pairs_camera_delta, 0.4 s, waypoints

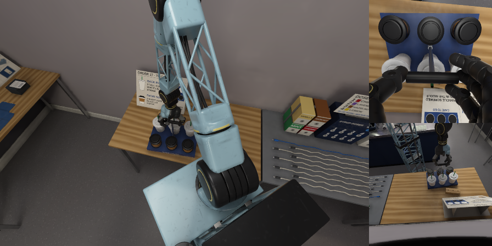R -78 -5 1084, -2 51 86, -98 -19 9, 84, tips 0 -51 176, 30 40 177, 0 56 178, -30 39 177. Base. Camera 1177, 0 -54 -84

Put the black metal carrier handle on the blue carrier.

position x=-2 y=+1 z=+1 rotation rx=+0.0 ry=+8.8 rz=+13.8 grip=-15 thumb thumb_x=+0 thumb_y=+13 thumb_z=-1 index index_x=+0 index_y=+0 index_z=+0 middle middle_x=+0 middle_y=-18 middle_z=-1 ring ring_x=+0 ring_y=+0 ring_z=+0 | base forward=+0 left=+0 turn_left=+0.0
